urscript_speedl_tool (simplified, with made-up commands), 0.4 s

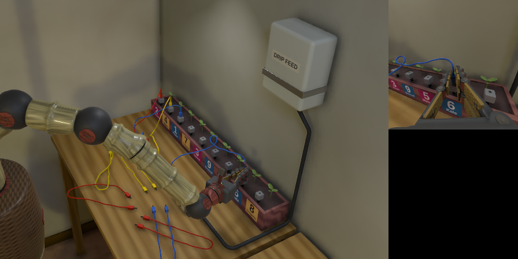R 210 984 1193, 60 14 79, 80 -1 -60, 11. Base. Camera 1141, 2 56 83, 100 -3 0

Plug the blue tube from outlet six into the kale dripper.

speedl(in_tool([-0.017, 0.000, 0.005, 0.00, 0.00, 0.00]), a=5)
rq_move(254)
set_base([0.000, 0.000, 0.000])
